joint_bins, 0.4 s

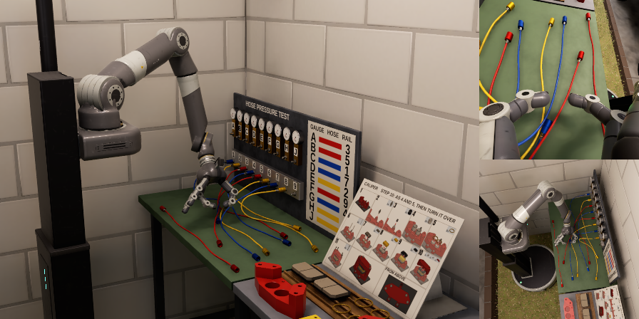R joints -29 63 -9 109 148 -50 79, 465 -24 81, -8 -68 -73, -100 3 9, 29, tips 0 -27 158, 30 124 157, 0 25 160, -30 124 157. Torso joints 987. Base. Camera -509 -1946 830, 47 85 -26, 88 -48 -1

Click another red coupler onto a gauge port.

176 137 143 125 130 115 149 49 128 128 128 128 128 128 128 128 128 128 128 128 128 128 128 128
